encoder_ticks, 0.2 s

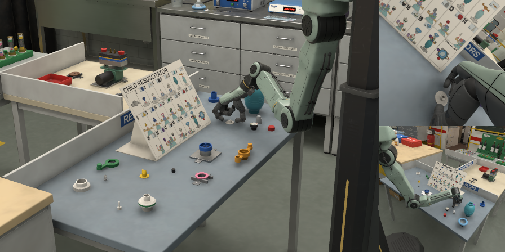R joints 29 16 94 28 -86 -48, 604 -168 5, 0 0 -100, 92 38 0, 30, tips 22 22 129, 22 90 130, 8 52 90, -14 48 80. Torso joints 562. Base. Camera -915 1670 994, 64 -67 -39, -73 -69 -2
2379,2225,3121,2369,1074,1505,30,22,22,129,22,90,130,8,52,90,-14,48,80,562,0,0,2048

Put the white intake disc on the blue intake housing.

2379,2222,3113,2369,1085,1499,29,21,23,129,22,90,131,8,52,90,-14,48,80,562,0,0,2048
